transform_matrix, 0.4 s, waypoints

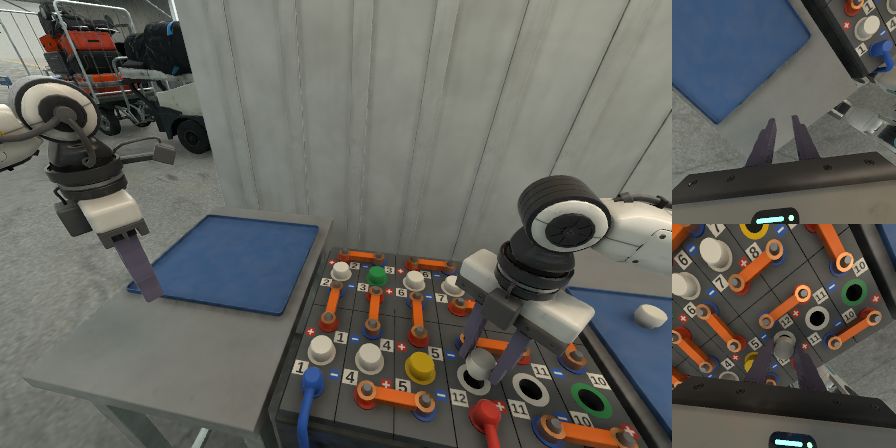R 359 -261 68, 0 0 -100, -89 -45 0, 37. L 500 241 151, 0 0 -100, -77 -64 0, 30. Base. Camera 158 -12 464, 83 -11 -54, -13 -99 0
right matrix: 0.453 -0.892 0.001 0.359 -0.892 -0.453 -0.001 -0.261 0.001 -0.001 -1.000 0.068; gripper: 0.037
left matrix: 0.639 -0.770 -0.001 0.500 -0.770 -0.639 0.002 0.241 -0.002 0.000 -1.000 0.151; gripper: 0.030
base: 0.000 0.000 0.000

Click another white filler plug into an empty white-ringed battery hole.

right matrix: 0.450 -0.893 0.003 0.357 -0.893 -0.450 0.003 -0.260 -0.001 -0.004 -1.000 0.038; gripper: 0.027
left matrix: 0.638 -0.770 0.000 0.500 -0.770 -0.638 0.002 0.240 -0.001 -0.001 -1.000 0.151
